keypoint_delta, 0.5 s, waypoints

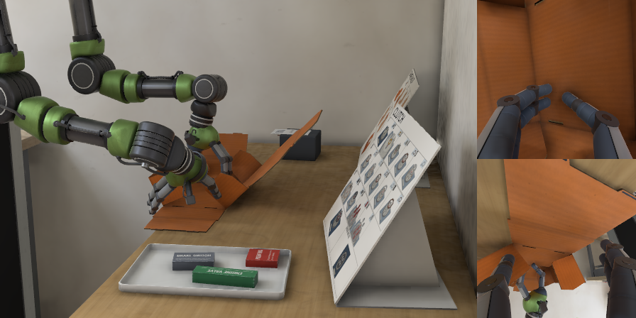R -123 442 1489, -9 75 66, -96 10 -25, 126, tips 0 -75 146, 12 74 147, -12 74 147. L -57 461 1721, 34 89 -31, -83 44 36, 16, tips 0 17 145, 12 -16 146, -12 -16 146. Base. Camera 1367, 0 23 97, 100 1 0

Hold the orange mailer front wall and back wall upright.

R510523493513497493503454556t500500500i500500500m500500500 L499512501481509506519489490t500523504i500500500m500500500 B500500500
